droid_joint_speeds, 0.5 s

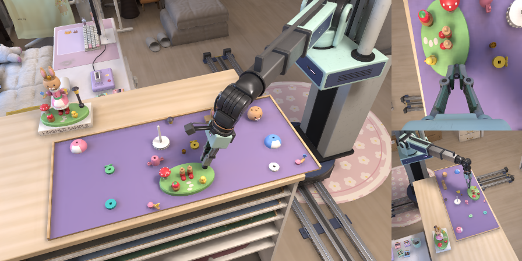R joints -38 93 131 131 -14 -78 42, 696 438 901, 34 -3 -94, -5 -100 1, 8. Torso joints 591. Base. Camera 879 1042 1669, -17 -68 -71, -96 29 -4

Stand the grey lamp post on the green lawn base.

[0.00, 0.01, 0.000, 0.000, 0.01, -0.01, -0.01, 0.80, 0.000, 0.000, 0.000, 0.000]
